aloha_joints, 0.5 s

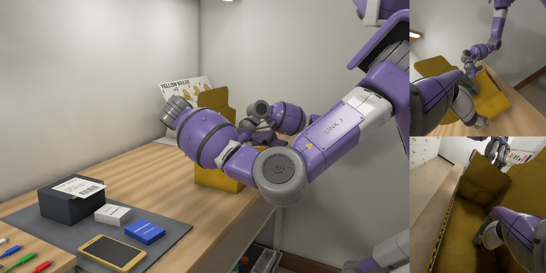R joints 60 21 -35 94 56 -72 -31, 516 -23 795, 4 6 -100, 39 92 7, 0, tips 12 53 118, 19 41 122, 2 48 123, -12 51 122. L joints 64 39 -20 88 99 -91 -65, 493 172 902, 0 -30 -95, 1 95 -30, 59, tips 15 -10 125, 21 -84 126, 4 -84 126, -13 -84 122. Torso joints 397. Base. Camera 84 930 1214, 48 -83 -28, -86 -50 0
[1.122, 0.681, -0.346, 1.539, 1.723, -1.582, -1.134, 0.61, 0.015, -0.010, 0.125, 0.021, -0.084, 0.126, 0.004, -0.084, 0.126, -0.013, -0.084, 0.122, 1.051, 0.369, -0.618, 1.639, 0.973, -1.254, -0.545, 0.00, 0.012, 0.053, 0.118, 0.019, 0.041, 0.122, 0.002, 0.048, 0.123, -0.012, 0.051, 0.122, 0.397, 0.000, 0.000, 0.000]

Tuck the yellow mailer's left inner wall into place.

[1.088, 0.589, -0.407, 1.535, 1.642, -1.494, -1.139, 0.62, 0.015, -0.010, 0.125, 0.021, -0.084, 0.126, 0.005, -0.085, 0.126, -0.013, -0.084, 0.122, 1.043, 0.367, -0.623, 1.611, 0.973, -1.245, -0.562, 0.00, 0.012, 0.043, 0.121, 0.025, 0.049, 0.125, 0.003, 0.050, 0.127, -0.012, 0.052, 0.122, 0.397, 0.000, 0.000, 0.000]
